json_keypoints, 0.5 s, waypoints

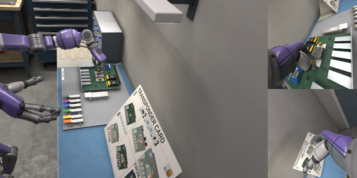R 421 -356 414, 86 43 -27, 35 -89 -30, 96, tips 15 -12 123, 21 106 124, 4 106 125, -13 107 122. L 661 293 54, 0 0 -100, -68 73 0, 5, tips 14 -32 124, 16 -59 125, 7 -45 63, -10 -43 55. Base. Camera 487 -845 815, 28 74 -61, 96 -27 11
{"right": {"points": [317.9, -407.6, 445.5, 401.3, -304.6, 431.3, 441.6, -407.5, 396.0], "thumb": [14.9, -12.0, 123.1], "index": [21.1, 105.7, 124.2], "middle": [3.9, 106.3, 125.3], "ring": [-12.5, 106.7, 121.6]}, "left": {"points": [660.9, 293.1, 173.8, 652.2, 302.3, 53.8, 669.3, 284.0, 53.8], "thumb": [13.7, -32.0, 123.8], "index": [15.8, -59.2, 124.8], "middle": [6.5, -44.7, 62.8], "ring": [-10.1, -42.9, 55.4]}, "base": [0.0, 0.0, 0.000]}

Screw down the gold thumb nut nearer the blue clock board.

{"right": {"points": [317.6, -407.4, 445.6, 401.1, -304.4, 431.4, 441.4, -407.3, 396.1]}, "left": {"points": [661.4, 293.3, 173.1, 647.1, 291.9, 53.2, 674.1, 295.2, 53.0], "thumb": [14.0, -31.0, 123.7], "index": [15.8, -60.9, 124.9], "middle": [6.5, -44.8, 62.8], "ring": [-10.1, -42.8, 55.6]}, "base": [0.2, -0.1, 0.000]}
